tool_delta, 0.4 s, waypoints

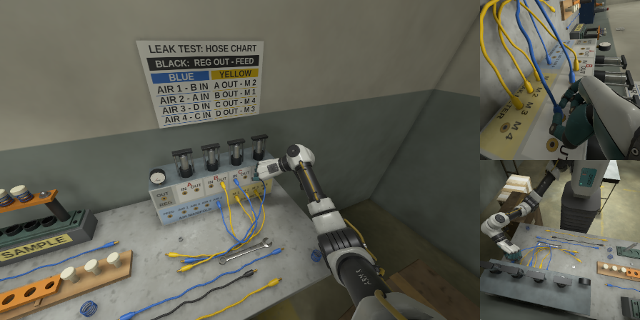R 86 506 612, -30 71 64, -91 0 -42, 4, tips 20 33 107, 18 59 108, 6 45 63, -10 42 56, -22 41 51. Base. Head -22 33. Camera 1499, 0 56 83, 100 0 0

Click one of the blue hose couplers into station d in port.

R485500511495499494496t501525483i506475481m500500500r500501499l501499500 B500500500
